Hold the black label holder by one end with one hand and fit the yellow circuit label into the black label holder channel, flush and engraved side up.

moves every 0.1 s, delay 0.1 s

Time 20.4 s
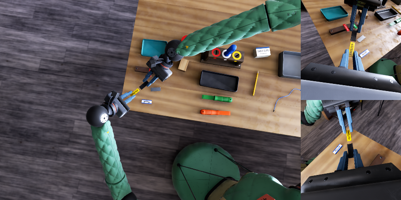C583 R494735302444566450433500574018e631628334 L478736289558563551565501424014e471763154

L504501501499498499500
L505500501e506503506
L503499500500499500500
L502498501
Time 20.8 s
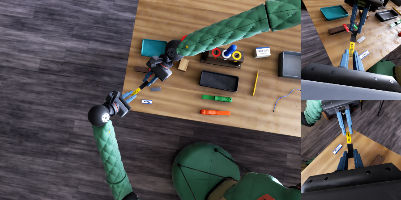C583 R494735302444566450433500574018e631628334 L480737289558563551567499426014e473764154

L502498501
L503498501
L503498501
L503498501
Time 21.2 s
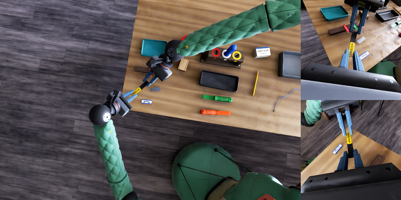C583 R494735302444566450433500574018e631628334 L481737290558563552567499426014e473764155

hold
L501499500
hold
hold
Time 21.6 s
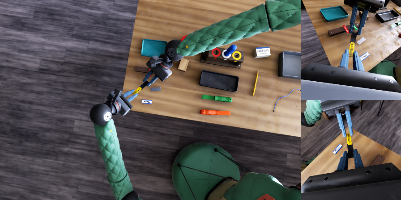C583 R494735302444566450433500574018e631628334 L481737291558563552567499426014e473764155

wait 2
L504498501
L507498504
L509498506
L509499507
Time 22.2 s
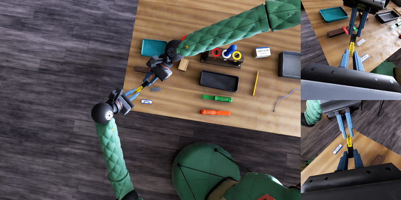C583 R494735302444566450433500574018e631628334 L483736293558563552567499426014e474764157

L509499506
L508498505500500500510
L505498503
hold
